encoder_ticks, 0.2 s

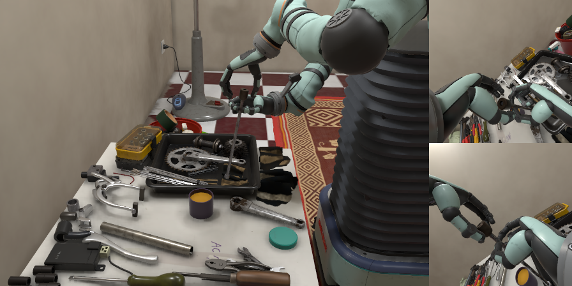R joints 31 11 -57 70 62 40 31, 492 80 604, 37 93 0, 93 -37 0, 0, tips 15 31 89, 17 45 93, 5 38 53. L joints 58 40 -66 115 47 -101 112, 487 70 648, -1 -1 -100, -100 4 1, 42, tips 13 -12 104, 18 -66 105, 3 -67 106. Torso joints 117. Camera 483 937 969, 7 -88 -46, -100 -8 0
2406,2178,1397,2839,2751,2507,2395,0,15,31,89,17,45,93,5,38,53,2713,2503,1295,3353,2583,901,3325,42,13,-12,104,18,-66,105,3,-67,106,117

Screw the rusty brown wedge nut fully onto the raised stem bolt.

2406,2178,1396,2837,2750,2508,2396,0,17,39,85,17,36,86,5,38,53,2648,2360,1388,3289,2668,546,3653,42,13,-12,104,18,-66,105,3,-67,106,118
